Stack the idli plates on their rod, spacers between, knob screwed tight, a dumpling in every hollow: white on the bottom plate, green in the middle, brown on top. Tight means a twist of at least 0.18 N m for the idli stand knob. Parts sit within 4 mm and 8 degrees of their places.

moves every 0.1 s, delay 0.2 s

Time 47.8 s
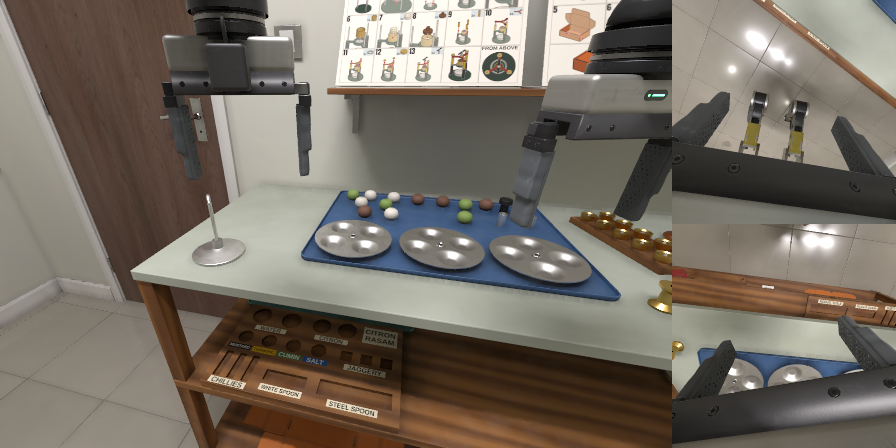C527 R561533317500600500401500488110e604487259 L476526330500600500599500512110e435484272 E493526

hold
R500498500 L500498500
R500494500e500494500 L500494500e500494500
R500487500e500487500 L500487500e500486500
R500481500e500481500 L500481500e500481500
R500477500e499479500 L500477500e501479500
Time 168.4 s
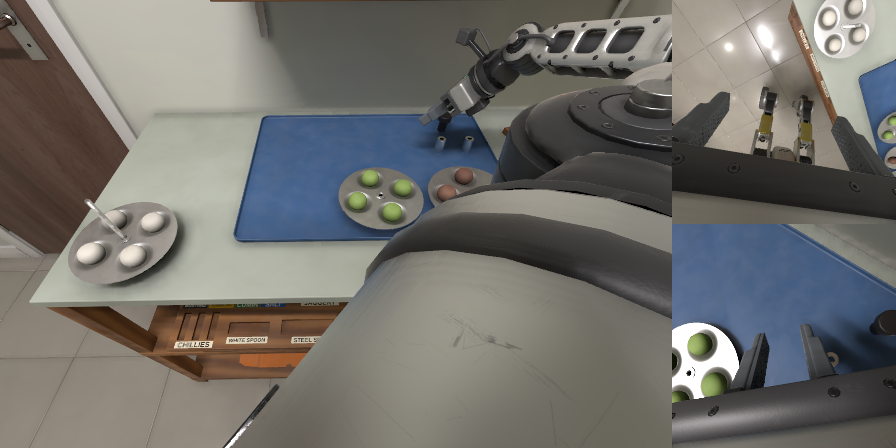C553 R553594399452578539563500578034e598528312 L402516276500600500563500578110e417474206 E449552

R512522506502502501500
R504513502
R501504501
hold
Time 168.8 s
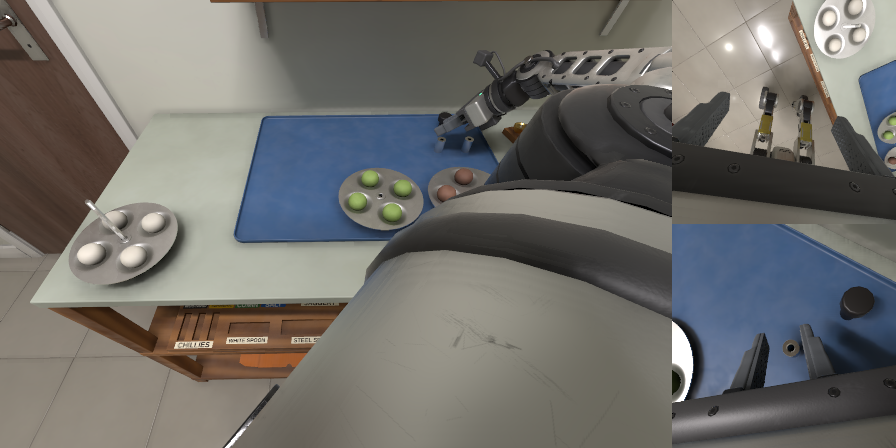C553 R564605404451576542566500575034e596535314 L402516276500600500563500578110e416474206 E449552

hold
R500509499
R501519500
R501520500
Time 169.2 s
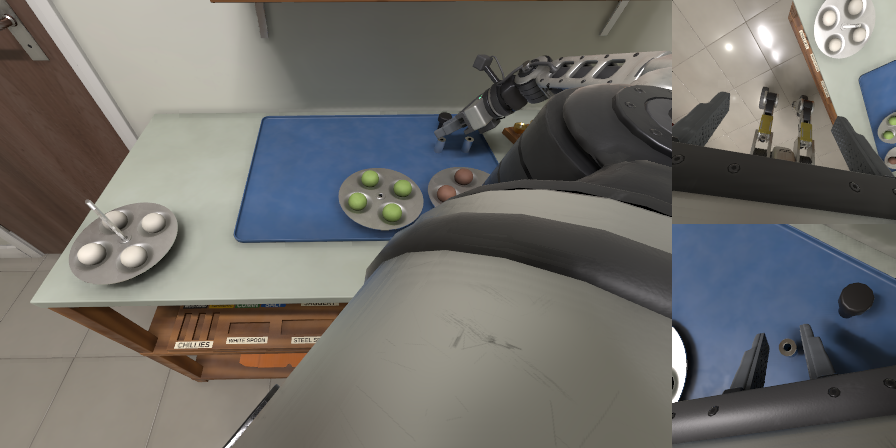C553 R564606404451576542566500575034e596535315 L402516276500600500563500578110e416474206 E449552

R500516500
R500511500500500499500
R500507500
hold
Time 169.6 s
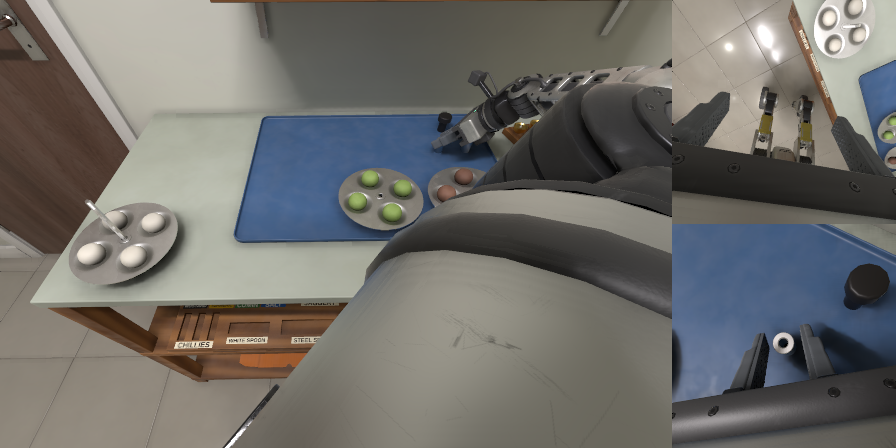C553 R565614404452576542566500575034e595538317 L402516276500600500563500578110e416474206 E449552

hold
R500500500500500500465
hold
hold
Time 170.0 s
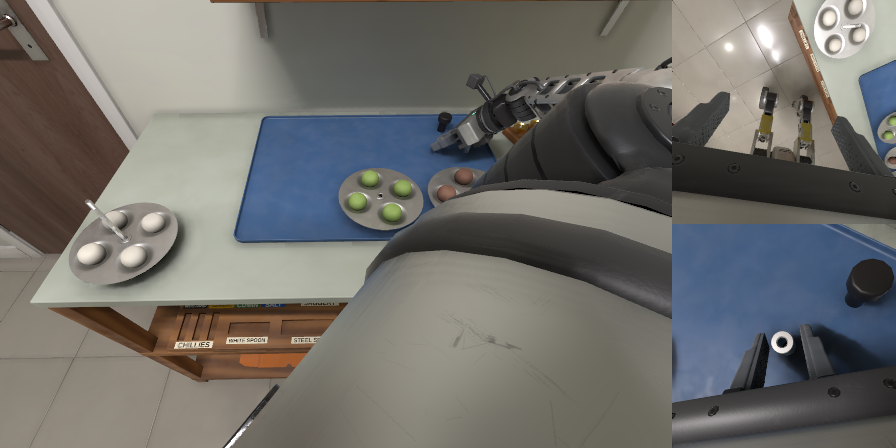C553 R565615404452577542566500575030e594538317 L402516276500600500563500578110e416474206 E449552

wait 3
R499489499
R497476498499500501500
R491463493
R484456488e513479481
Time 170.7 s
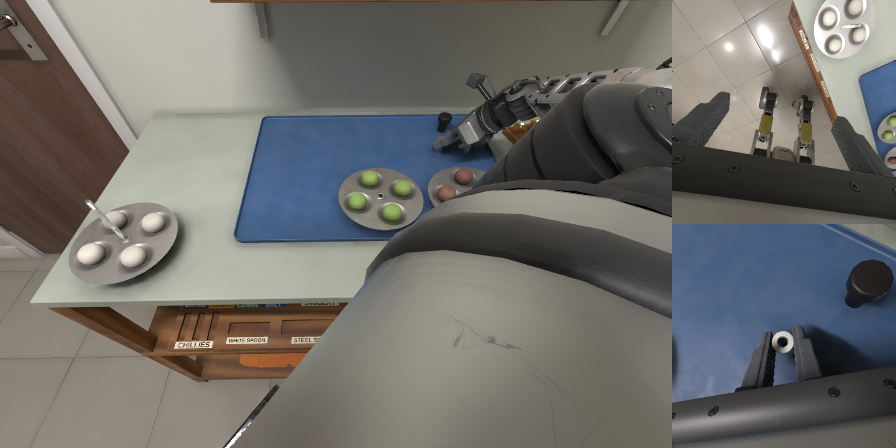C553 R564614404452577542566500575020e595538317 L402516276500600500563500578110e416474206 E449552

R476457482500498500500e512479480 Le499501500
R469461478500496500500e508480484
R463468475500495500500e506481486
R459473473500495501500
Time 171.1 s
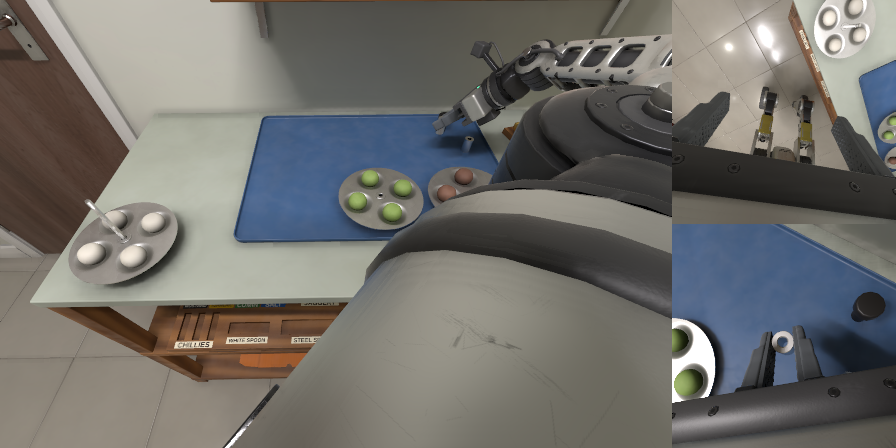C553 R558597399451577541565500576020e599529310 L402516276500600500563500578110e416474206 E449552

R457478473500495501500
R455482472500494500500
R454485472500494500500
R453486472500494501500e497492504
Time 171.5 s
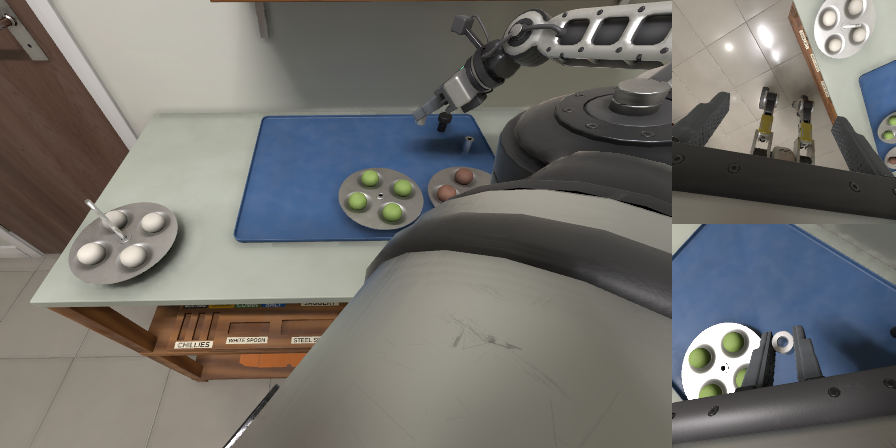C552 R541584387449577538560500580020e601520305 L402516276500600500563500578110e416474206 E449552

R453488472500494501500
R452490473500494501500
R452492473499494500500
R451493474499494500500
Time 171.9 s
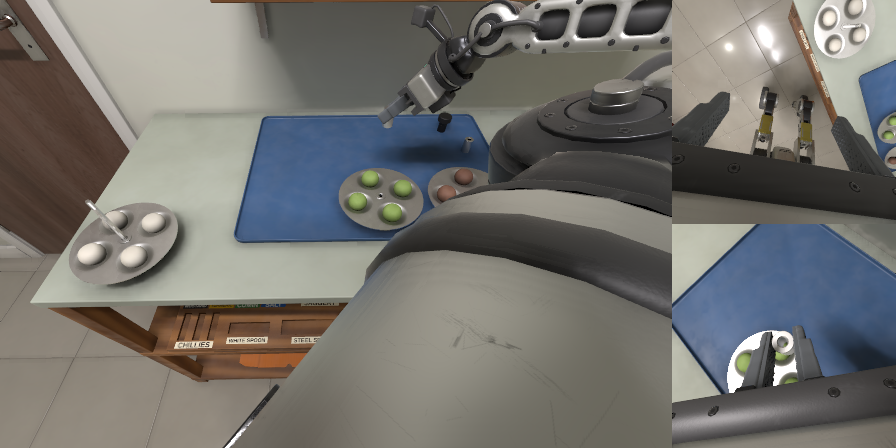C553 R521578375445577534552500585020e599516307 L402516276500600500563500578110e416474206 E449552

R451493474500494500500e485510526
R450494475500494501500e485517528
R450494476500494501500
R450495476500494501500
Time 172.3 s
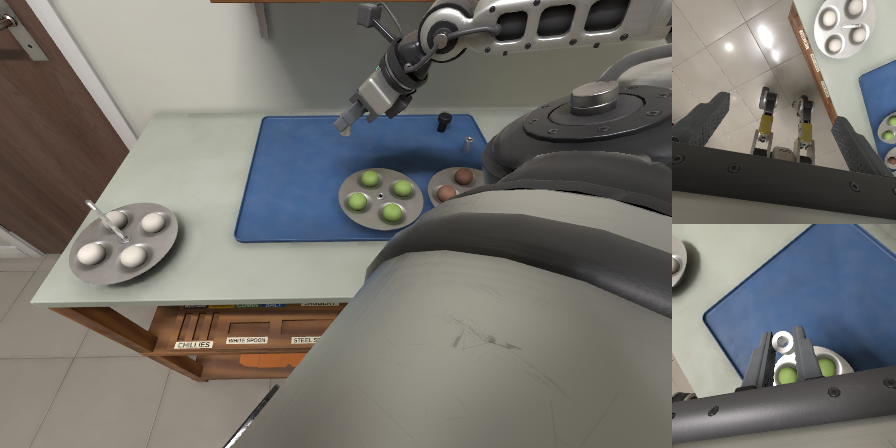C552 R500575363443577528544500590020e594516316 L402516276500600500563500578110e416474206 E449552

R450496476500494500500
R449496477500494500500
R449496478500494501500
R449497479500493501500
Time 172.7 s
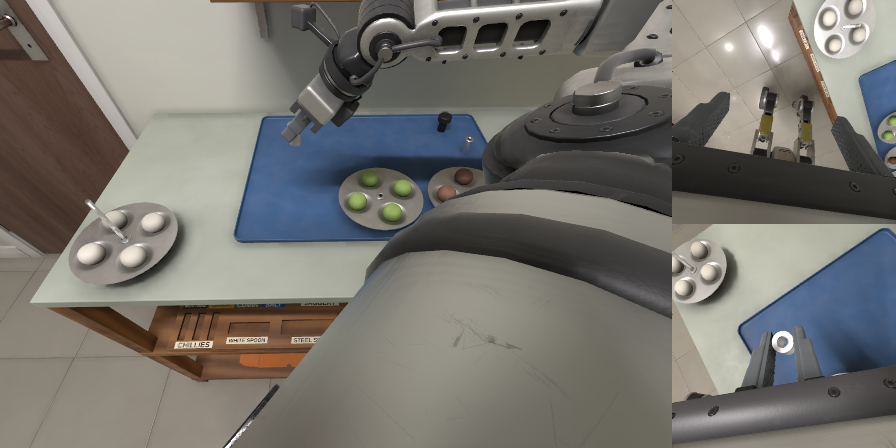C553 R478573353440577523536500593019e583525331 L402516276500600500563500578110e416474206 E449552

R449498479500493500500
R448498479500493500500
R447499480500493500500e442516515
R448500481500493500500
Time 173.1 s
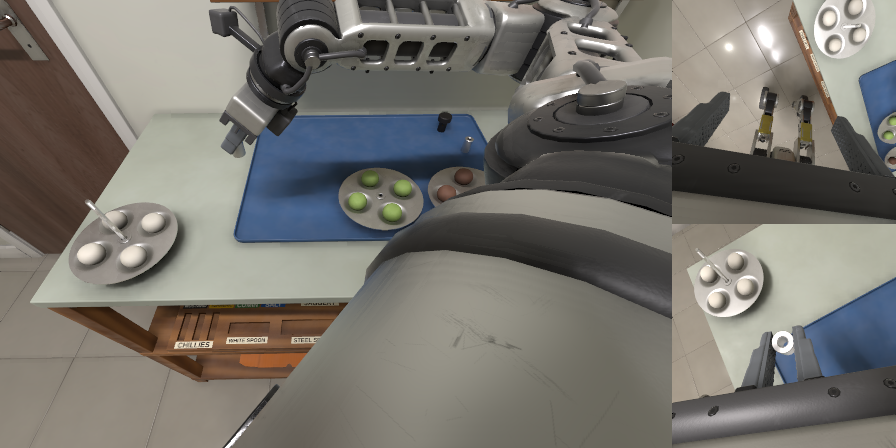C553 R456572344438577517526500596019e561537344 L402516276500600500563500578110e416474206 E449552

R448499482500493501500
R447500483500492501500
R447502484500492500500
R447503485500492500500
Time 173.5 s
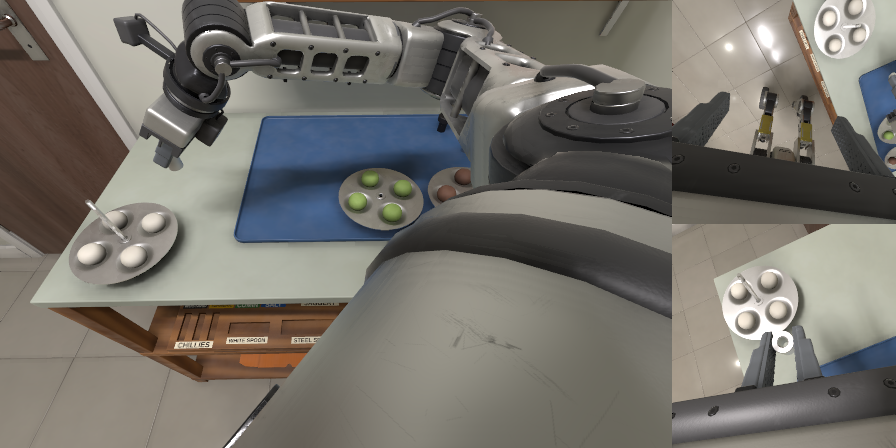C553 R433572335437577510516501599019e536543348 L402516276500600500563500578110e416474206 E449552

R449505487500491501500
R453507489500491501500
R465511492500492501500
R477514496500493501500
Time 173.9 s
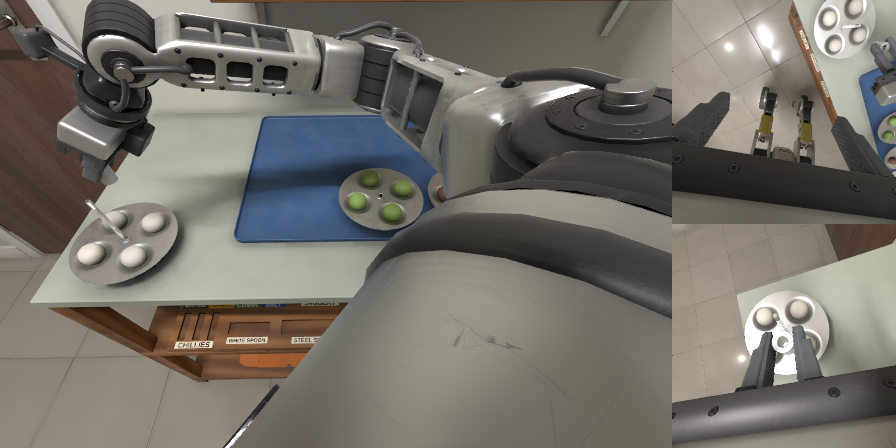C553 R410573329436577502503501600019e514546345 L402516276500600500563500578110e416474206 E449552

R490513499
R498510500
R500505500
hold
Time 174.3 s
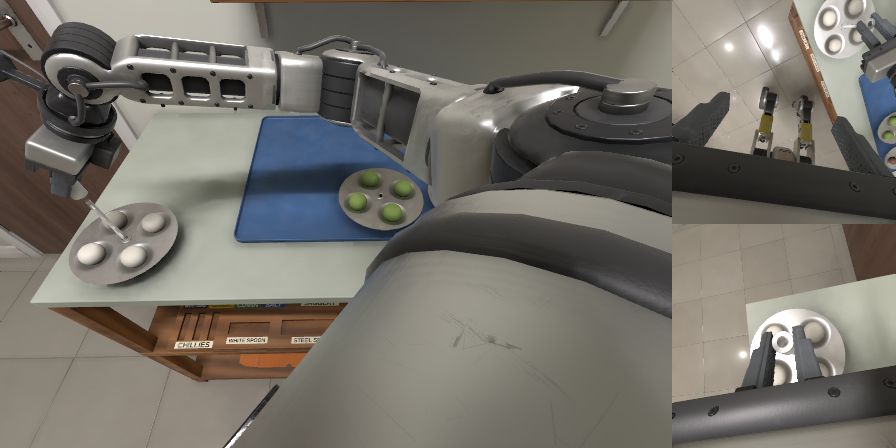C553 R399578326436577496494501600019e505548341 L402516276500600500563500578110e416474206 E449552

hold
hold
R501501500501499500500
R501503501
R501504501
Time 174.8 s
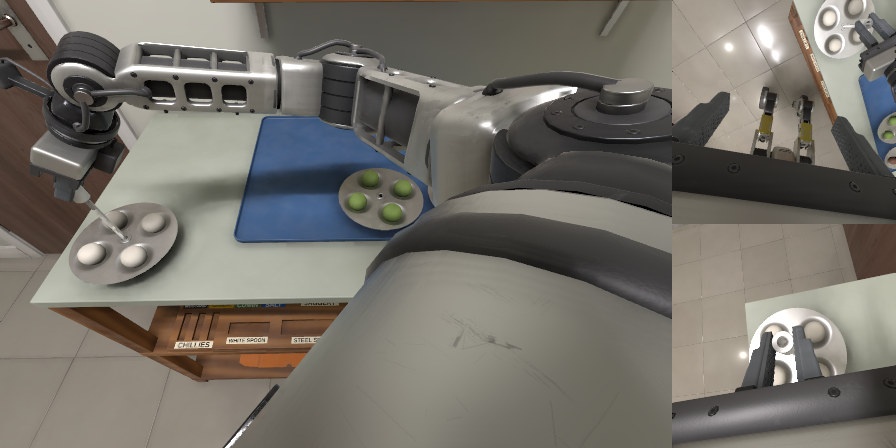C553 R399579326436576496494501600019e505549341 L402516276500600500563500578110e416474206 E449552

R501504500
R500505500
R500506500
R500509500
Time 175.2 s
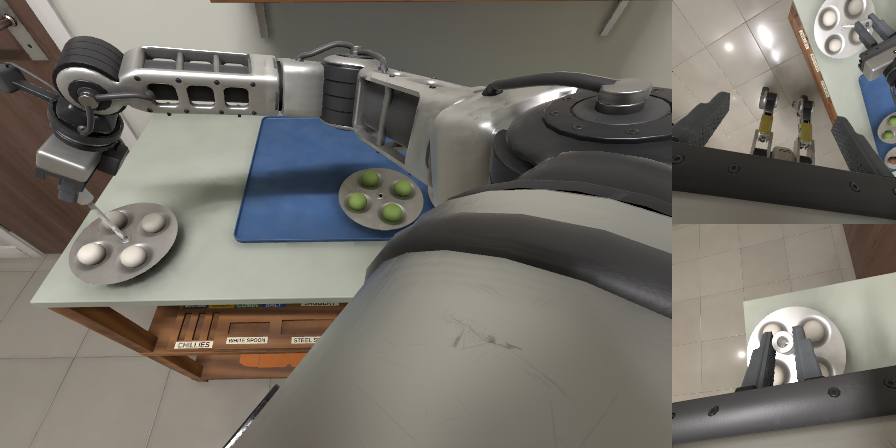C553 R400581326436576496493500600019e505550341 L402516276500600500563500578110e416474206 E449552

R500512500
R500520500
R500527499
R500532500
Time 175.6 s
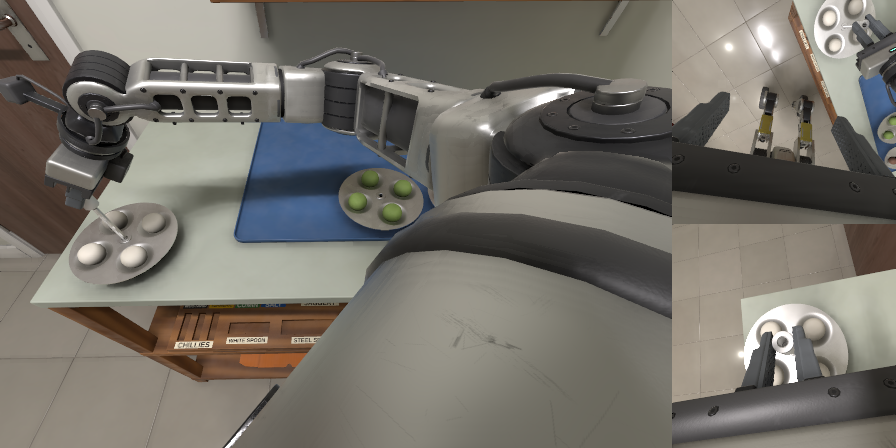C553 R400585327436576496493500600019e506551341 L402516276500600500563500578110e416474206 E449552

R500531500
R500531500
R500529500
R500520500
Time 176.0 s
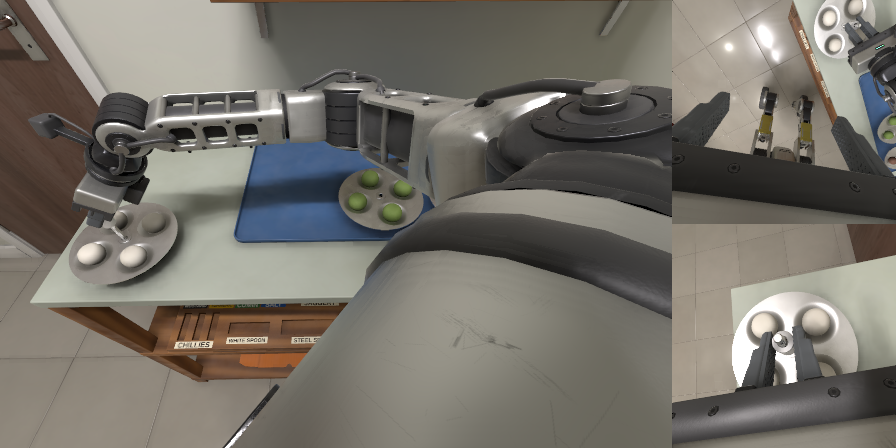C553 R400597326436576496493500600019e506557339 L402516276500600500563500578110e416474206 E449552

R500510500
R500504500500500499500
R500502500500500499514
hold
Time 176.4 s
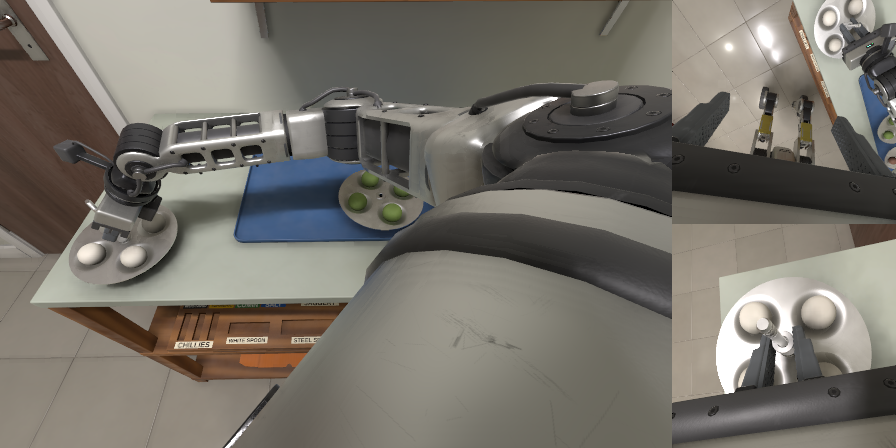C553 R400606326436576496493500600019e507561337 L402516276500600500563500578110e416474206 E449552

hold
hold
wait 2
R500488500
R500474500e500486507
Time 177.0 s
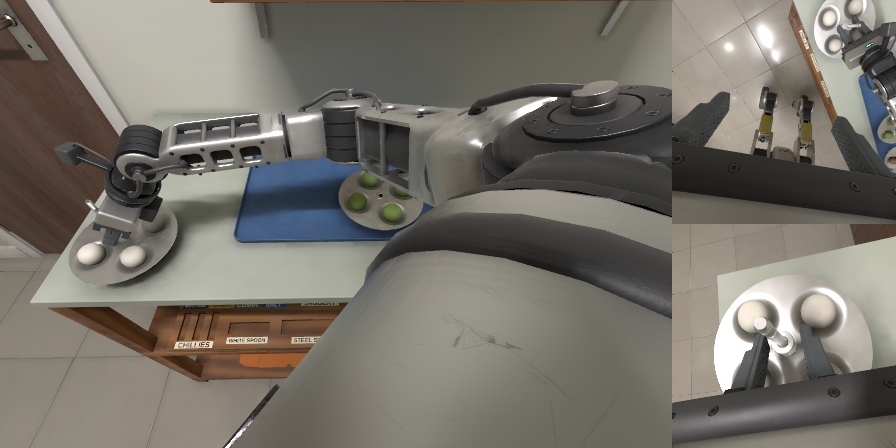C553 R400607326436577496493500600033e506561337 L402516276500600500563500578110e416474206 E449552

R500460500
R503454501
R516457505
R532468508500500499500
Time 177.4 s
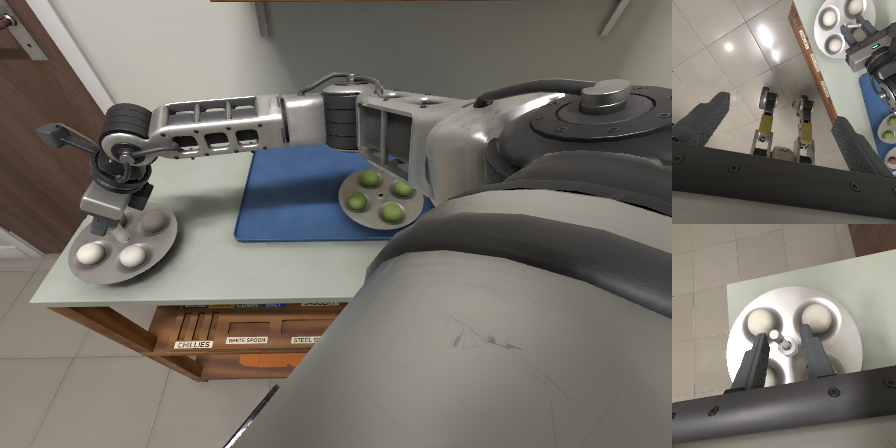C553 R400597326436577496493500600033e506555340 L402516276500600500563500578110e416474206 E449552

R544482512500501498500
R551493513500501498500
R553500514500501498500
R554504514500501497500
